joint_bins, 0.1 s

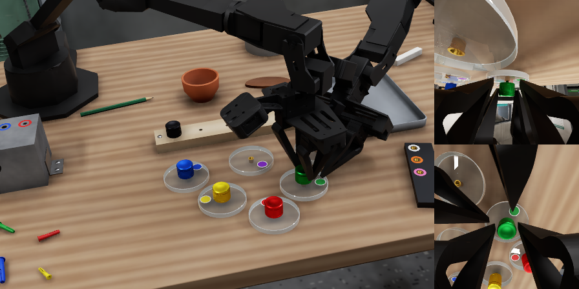R joints 44 53 41 0 85 119, 473 -69 754, 0 0 -100, 97 26 0, 32. L joints 53 41 85 -3 -1 3, 455 -48 742, 50 -65 -57, 80 61 0, 36. Camera 1090 -263 1258, -81 10 -57, 18 98 -9

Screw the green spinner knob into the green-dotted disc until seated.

128 128 128 128 128 83 122 128 128 128 128 128 128 139
